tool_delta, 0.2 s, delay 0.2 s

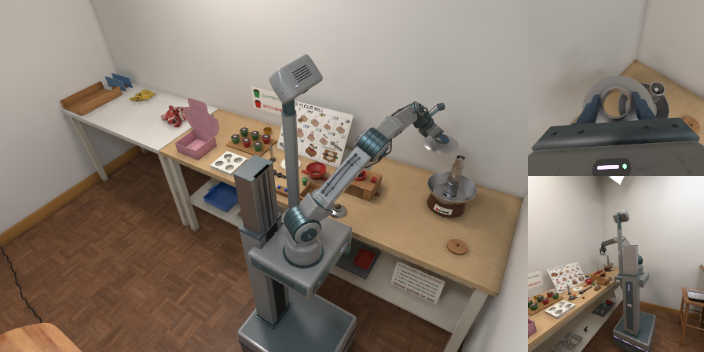R 694 944 1309, 72 68 12, 17 0 -99, 57. Base. Camera 2069, -6 64 77, 100 10 0

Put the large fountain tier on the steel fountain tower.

R517566521500500500490 B500500500
